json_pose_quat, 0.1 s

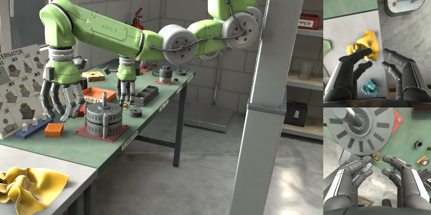R 426 -85 116, 0 0 -100, 59 -81 0, 23, tips 19 -20 147, 18 20 147, -18 19 146, -18 -20 147. L 393 411 241, 0 0 -100, -99 17 0, 23, tips 18 20 147, 18 -20 147, -18 -19 147, -18 19 147. Base. Camera -106 1170 614, 27 -90 -36, -95 -31 8
{"right": {"position": [0.426, -0.085, 0.116], "rotation": [0.002, -0.950, -0.311, -0.002], "gripper": 0.023, "thumb": [0.019, -0.020, 0.147], "index": [0.018, 0.020, 0.147], "middle": [-0.018, 0.019, 0.146], "ring": [-0.018, -0.020, 0.147]}, "left": {"position": [0.393, 0.411, 0.241], "rotation": [0.001, 0.644, -0.765, -0.002], "gripper": 0.023, "thumb": [0.018, 0.020, 0.147], "index": [0.018, -0.020, 0.147], "middle": [-0.018, -0.019, 0.147], "ring": [-0.018, 0.019, 0.147]}, "base": [0.000, 0.000, 0.000]}

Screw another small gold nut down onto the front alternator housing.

{"right": {"rotation": [0.002, -0.941, -0.338, -0.001], "gripper": 0.024, "middle": [-0.018, 0.020, 0.146], "ring": [-0.018, -0.020, 0.146]}, "left": {"thumb": [0.018, 0.020, 0.146], "index": [0.018, -0.019, 0.147], "ring": [-0.018, 0.019, 0.146]}}
